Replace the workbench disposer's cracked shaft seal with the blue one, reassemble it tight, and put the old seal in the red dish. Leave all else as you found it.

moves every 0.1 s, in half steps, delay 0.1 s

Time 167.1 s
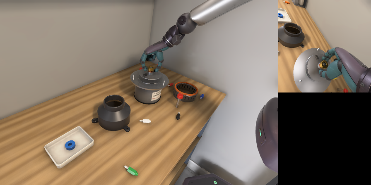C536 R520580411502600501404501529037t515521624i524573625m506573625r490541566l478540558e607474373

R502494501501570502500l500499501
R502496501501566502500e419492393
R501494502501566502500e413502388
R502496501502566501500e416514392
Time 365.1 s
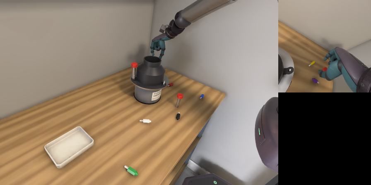C536 R532582458501600499430501571024t515520624i515575625m506544574r490541566l479539559e583483370

R549564578501420504500e580592634
R540566560501440504500
R525556533499464504500
R511534512
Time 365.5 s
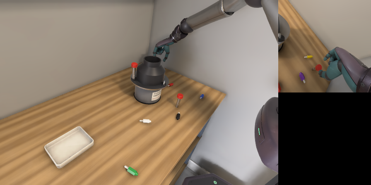C536 R540593471500600500406500535024t515520624i515575625m506544574r490541566l479539559e597496393

hold
hold
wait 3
R499498496
R497498497
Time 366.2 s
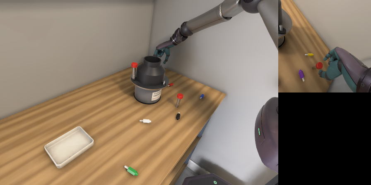C536 R541596472499600500405500531024t515520624i515575625m506544574r490541566l479539559e599501397

hold
hold
hold
R501510496
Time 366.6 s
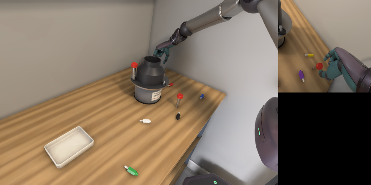C536 R540596472499600500405500531024t515520624i515575625m506544574r490541566l479539559e598501397

R500524494
R502532493
R501530496
R501518496
